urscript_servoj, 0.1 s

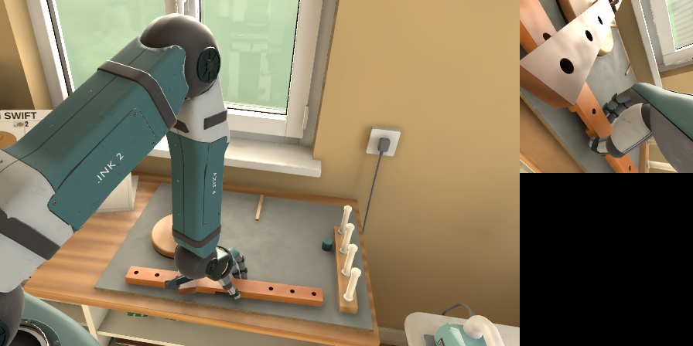R joints 9 56 128 -46 -35, 501 -77 28, 12 -37 -92, 95 32 0, 35, tips 16 21 124, 23 71 125, 6 72 125. Torso joints 697. Base. Camera -17 -309 706, 79 30 -54, 40 -91 7
servoj([0.1575, 0.9689, 2.2340, -0.8065, -0.6155])
rq_move(162)
set_thumb([0.016, 0.021, 0.124])
set_index([0.023, 0.071, 0.125])
set_middle([0.006, 0.072, 0.125])
set_torso([0.697])
set_base([0.000, 0.000, 0.0000])

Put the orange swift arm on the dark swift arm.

rq_move(214)
set_thumb([0.018, 0.049, 0.116])
set_index([0.022, 0.057, 0.122])
set_middle([0.006, 0.058, 0.121])
set_base([0.000, 0.000, 0.0001])
